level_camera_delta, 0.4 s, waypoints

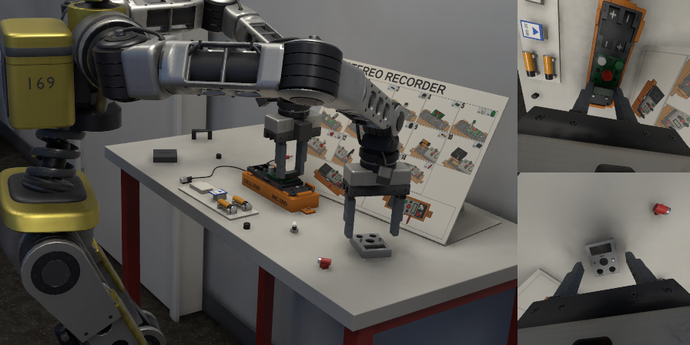R 229 573 1355, 0 100 0, -98 0 -21, 76. L 88 547 1590, 0 100 2, 83 -1 55, 37. Base. Camera 615, 1 33 94, 100 -4 0

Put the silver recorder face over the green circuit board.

R501525504500501500500 L499505500500500500491 B500500500
